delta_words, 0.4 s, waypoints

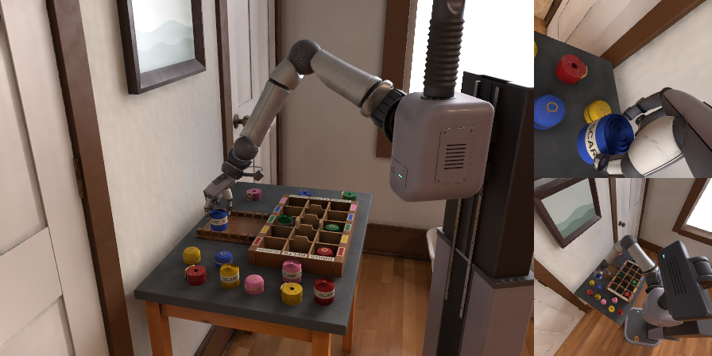R -147 556 1163, -1 100 0, -88 -1 -47, 28, tips 13 12 104, 13 67 106, 5 38 53, -9 36 47. Base. Camera 679, -1 36 93, 100 2 0

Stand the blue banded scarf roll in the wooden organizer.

R right 133 down 2 away 112 tipaway 0 close 15t501511499i501489499m500499501r500500500 B500500500
